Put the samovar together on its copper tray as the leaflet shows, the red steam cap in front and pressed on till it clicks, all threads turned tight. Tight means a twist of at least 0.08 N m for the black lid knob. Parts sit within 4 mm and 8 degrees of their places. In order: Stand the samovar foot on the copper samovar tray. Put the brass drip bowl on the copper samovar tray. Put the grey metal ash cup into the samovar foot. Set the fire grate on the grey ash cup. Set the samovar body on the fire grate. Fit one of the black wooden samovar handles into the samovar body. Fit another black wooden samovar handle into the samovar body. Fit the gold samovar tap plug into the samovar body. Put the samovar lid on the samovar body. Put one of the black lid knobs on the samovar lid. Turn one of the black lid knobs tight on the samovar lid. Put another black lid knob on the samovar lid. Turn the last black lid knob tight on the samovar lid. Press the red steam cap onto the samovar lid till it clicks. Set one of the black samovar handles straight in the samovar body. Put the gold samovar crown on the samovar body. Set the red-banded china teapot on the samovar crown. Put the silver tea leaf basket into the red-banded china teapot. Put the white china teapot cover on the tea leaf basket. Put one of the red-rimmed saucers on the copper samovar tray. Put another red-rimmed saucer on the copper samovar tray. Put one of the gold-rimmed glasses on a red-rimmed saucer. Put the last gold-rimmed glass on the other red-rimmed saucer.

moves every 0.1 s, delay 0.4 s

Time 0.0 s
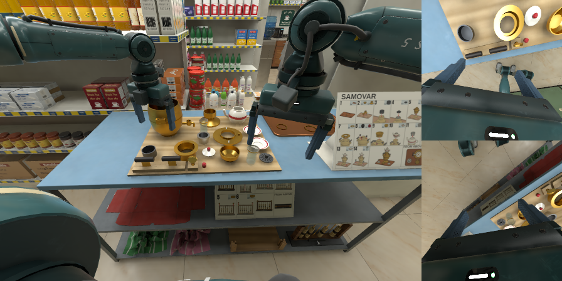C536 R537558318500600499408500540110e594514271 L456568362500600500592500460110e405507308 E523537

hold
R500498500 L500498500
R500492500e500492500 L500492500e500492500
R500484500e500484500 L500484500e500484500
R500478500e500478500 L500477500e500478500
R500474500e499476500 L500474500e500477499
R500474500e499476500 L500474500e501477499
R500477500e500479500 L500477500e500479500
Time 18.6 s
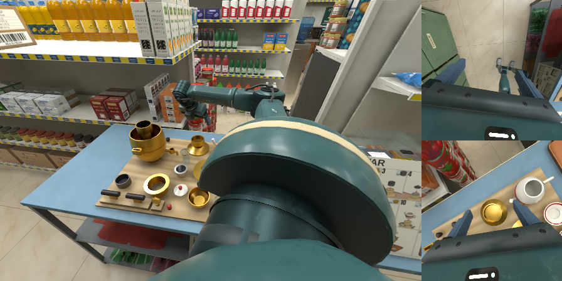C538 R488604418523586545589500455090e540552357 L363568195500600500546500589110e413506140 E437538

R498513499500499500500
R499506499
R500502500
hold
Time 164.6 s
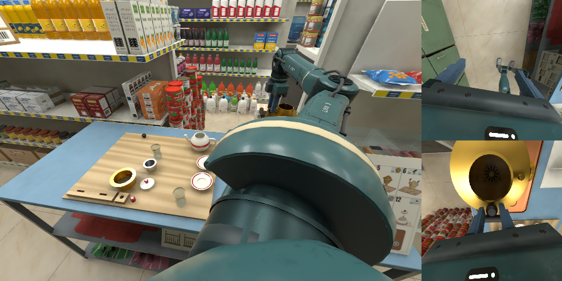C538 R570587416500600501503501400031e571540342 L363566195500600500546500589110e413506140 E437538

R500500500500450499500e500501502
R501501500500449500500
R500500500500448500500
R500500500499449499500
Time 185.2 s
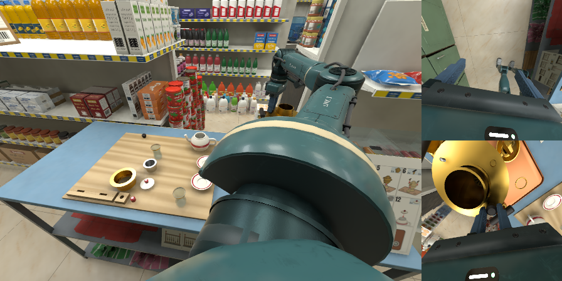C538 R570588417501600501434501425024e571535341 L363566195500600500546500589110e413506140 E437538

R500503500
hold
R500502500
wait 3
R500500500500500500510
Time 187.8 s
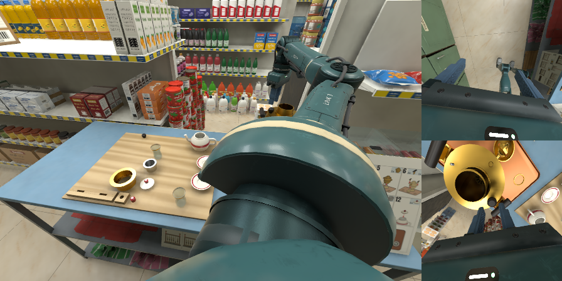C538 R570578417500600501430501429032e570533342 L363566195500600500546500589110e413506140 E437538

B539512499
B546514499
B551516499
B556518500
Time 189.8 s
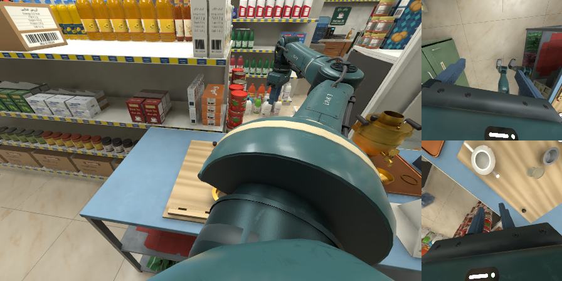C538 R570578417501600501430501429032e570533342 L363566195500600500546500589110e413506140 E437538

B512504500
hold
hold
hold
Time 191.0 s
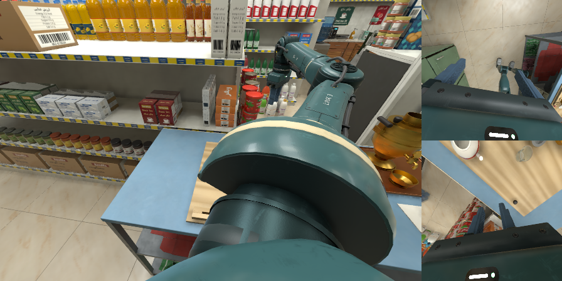C538 R570579417500600501431501427037e570533342 L363566195500600500546500589110e413506140 E437538

R469552502500460500500
R468552501500460500500
R466552501500459500500
R465549502500460500500
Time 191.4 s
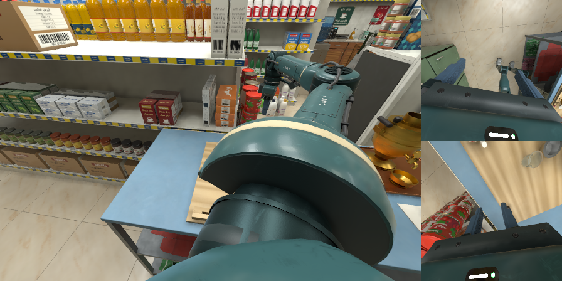C538 R562593417500600501461501408040e570536342 L363566195500600500546500589110e413506140 E437538

R463543502500462500500
R461536502500463500500
R465527501500469500500
R472520501500476500500
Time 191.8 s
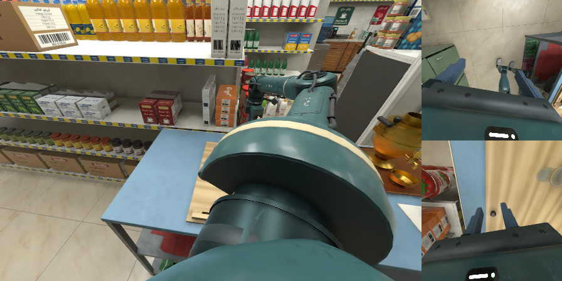C538 R549615418500600500520500402040e564540347 L363566195500600500546500589110e413506140 E437538

R483514501500484500500
R492510501500491500500
R498506500501496500500
hold
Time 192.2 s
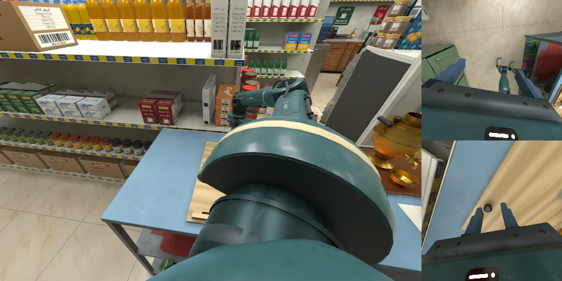C538 R533631418500600499566499425040e553545353 L363566195500600500546500589110e413506140 E437538

R501500500500500500500
hold
hold
hold
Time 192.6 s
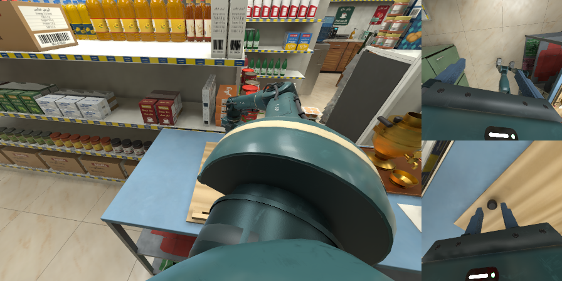C538 R528635419500600500577500437040e549548355 L363566195500600500546500589110e413506140 E437538

R499504500
R499508499
R499512499
R500513500
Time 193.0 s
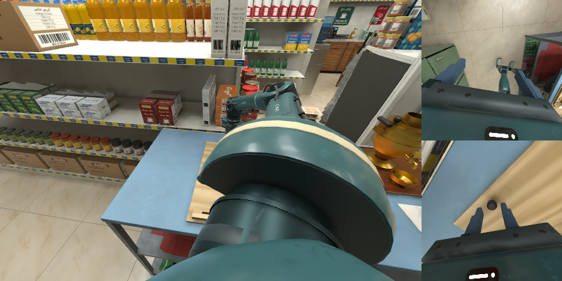C538 R529635419500600500577499437040e549548355 L363566195500600500546500589110e413506140 E437538

R500511500
R500507500
hold
hold
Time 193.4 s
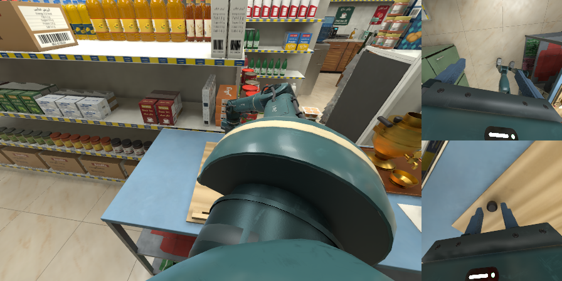C538 R528639419500600500577500437040e548549355 L363566195500600500546500589110e413506140 E437538

hold
R500500500500500500474
hold
hold
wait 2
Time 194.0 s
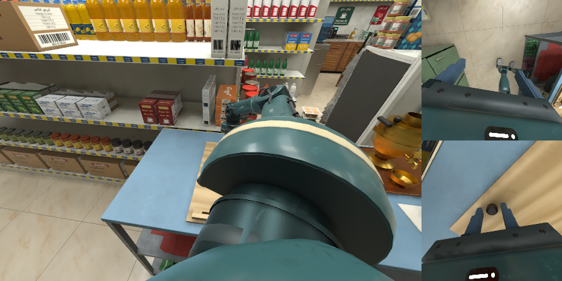C538 R528642419500600500577499437040e546551355 L363566195500600500546500589110e413506140 E437538

hold
R500497500
R500493500
R500485500
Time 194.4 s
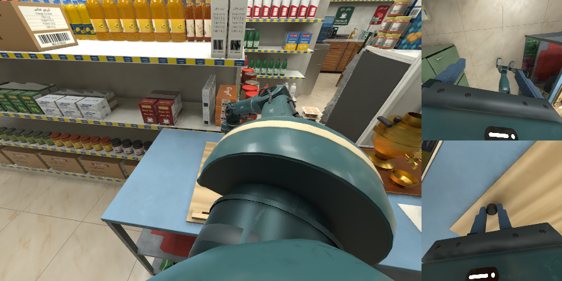C538 R529642419500600500577499437024e546551355 L363566195500600500546500589110e413506140 E437538

R500476500
R500466500
R500458500
R500453500
R500451500
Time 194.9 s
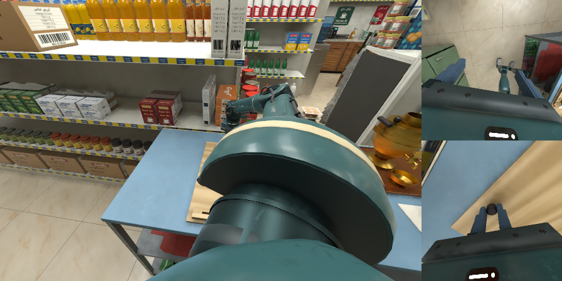C538 R528640419500600500577500437024e547549355 L363566195500600500546500589110e413506140 E437538

R501452500
R500452500
R500464500
R500481500
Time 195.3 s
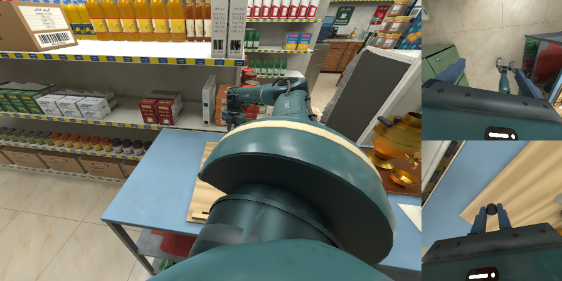C538 R528622419500600500577500437024e554544352 L363566195500600500546500589110e413506140 E437538

hold
hold
hold
hold
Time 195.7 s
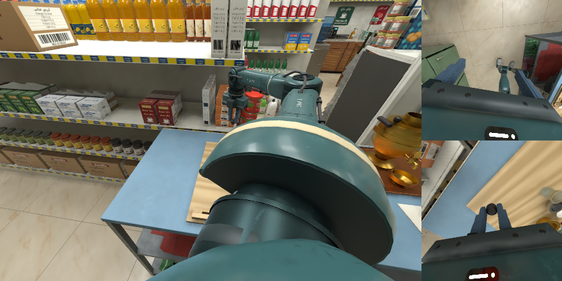C538 R528603419500600500577500437024e558541351 L363566195500600500546500589110e413506140 E437538

B499500500
B496499500
B490496500
B482494500
B475492500
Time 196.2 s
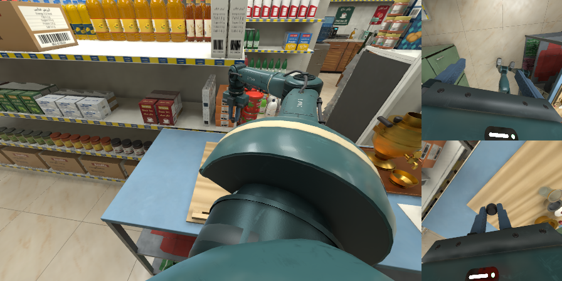C538 R528602419500600499577499437024e558541351 L363566195500600500546500589110e413506140 E437538

B468489500
B461487500
B455485500
B449483500
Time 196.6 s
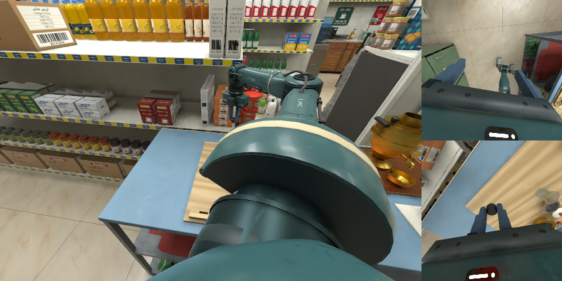C538 R528602419501600499577499437024e560541350 L363567195501600500546500589110e415506140 E437538

B445482501
B441480501
B437479500
B435478500
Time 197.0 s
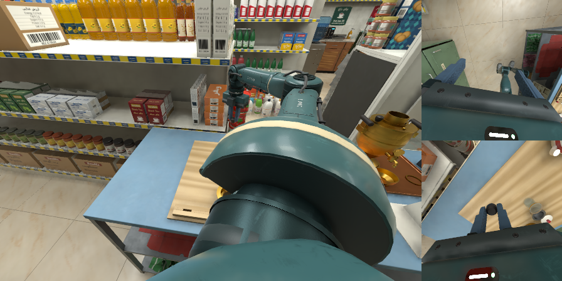C538 R528602419501600499577499437024e558541350 L363567195501600500546500589110e414506140 E437538

B432477500
B431477501
B430477501
B431477500
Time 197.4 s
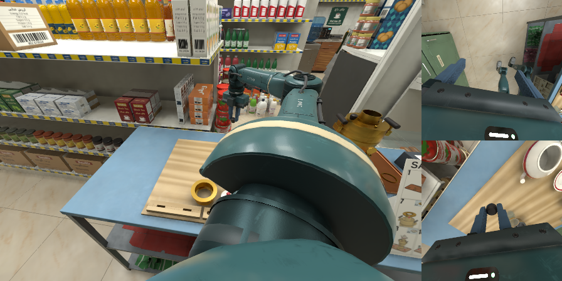C538 R528602419500600499577499437024e562541350 L363567195501600500546500589110e417506140 E437538

B433478500
B434478500
B436479501
B440480500
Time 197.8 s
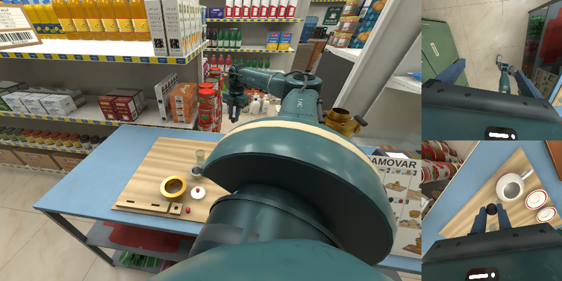C538 R528602419500600499577499437024e562541350 L363566195500600500546500589110e418506139 E437538

B444481500
B449483500
B454485501
B460487500
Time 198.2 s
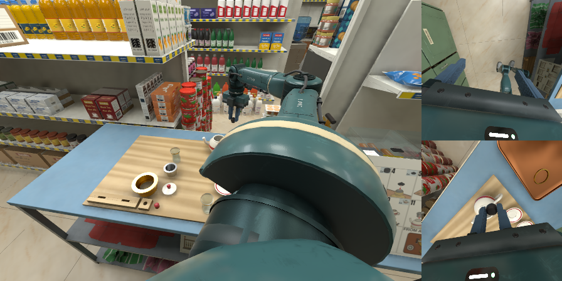C538 R528602419500600499577499437024e561541350 L363566195500600500546500589110e417506139 E437538

B466488500
B473491500
B481494500
B487496500
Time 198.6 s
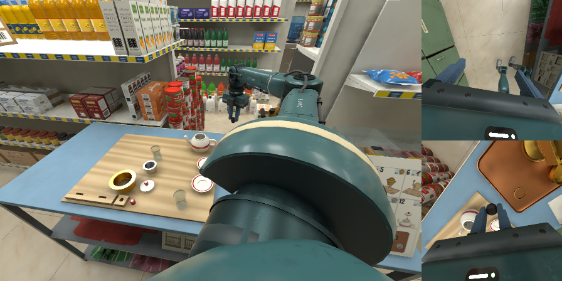C538 R528602419500600499577500437024e558541350 L363566195500600500546500589110e413506140 E437538

hold
hold
hold
hold
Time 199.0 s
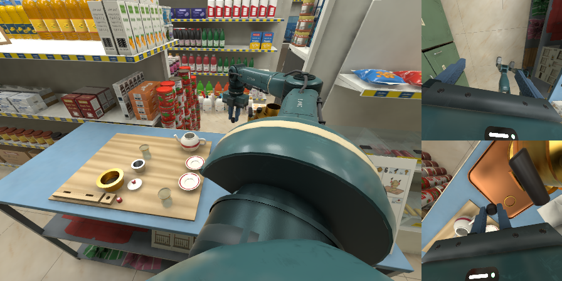C538 R528602419500600499577500437024e558541350 L363566195500600500546500589110e413506140 E437538

hold
hold
hold
hold
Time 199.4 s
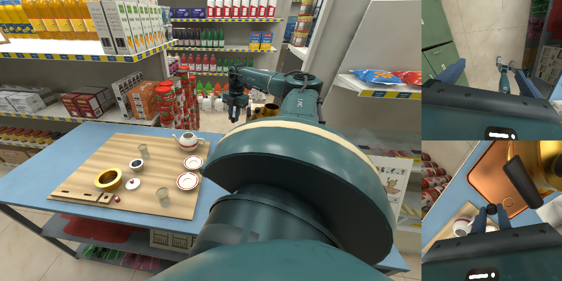C538 R528602419500600499577499437024e558541350 L363566195500600500546500589110e414506140 E437538

R500494500500496500500
R501486501500490500500
R503474500500481500500
R506464498500473500500
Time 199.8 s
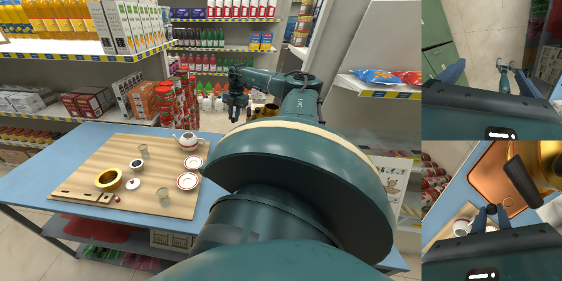C538 R528602419500600499577499437024e558541351 L363566195500600500546500589110e413506140 E437538

R512454495500465500500
R520452491500461500500
R531456486500458500500
R540465483500458499500
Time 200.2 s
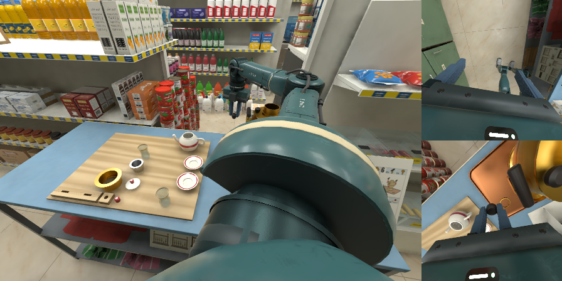C538 R529594419500600500589500454024e558541350 L363566195500600500546500589110e413506140 E437538

R547476481499458500500
R551485480499457500500e530487474
R555490482499457500500e528477472
R556490487500457500500e521471474
